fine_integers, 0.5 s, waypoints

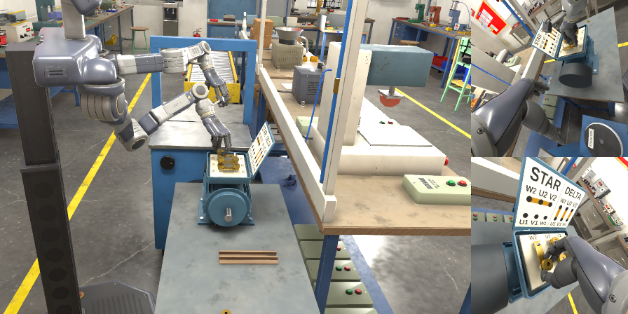R 514 -21 995, -1 1 -100, 45 -89 -1, 24, tips 16 28 124, 24 67 125, 6 67 125, -10 43 56, -22 42 51. L 593 300 1092, 0 0 -100, -34 94 0, 96, tips 15 12 123, 21 -106 124, 4 -106 125, -13 -107 122, -28 -104 102. Base. Camera 10 -1350 1631, 36 83 -42, 93 -37 5
51378,-2080,99503,-30448,-7238,61,2402,1554,2812,12408,2391,6722,12540,626,6705,12501,-1039,4321,5557,-2188,4164,5080,59261,30001,109247,5469,-30926,-29,9600,1503,1198,12309,2111,-10564,12424,400,-10619,12530,-1255,-10691,12154,-2815,-10436,10223,0,0,0

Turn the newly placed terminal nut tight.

51341,-2157,99508,-21202,-23062,57,2903,1557,2501,12417,2398,6897,12538,628,6865,12524,-1039,4221,5957,-2188,4064,5380,59281,29986,109243,5467,-30928,-37,9600,1500,1195,12310,2112,-10562,12425,401,-10616,12531,-1257,-10691,12154,-2816,-10434,10224,4,0,-1
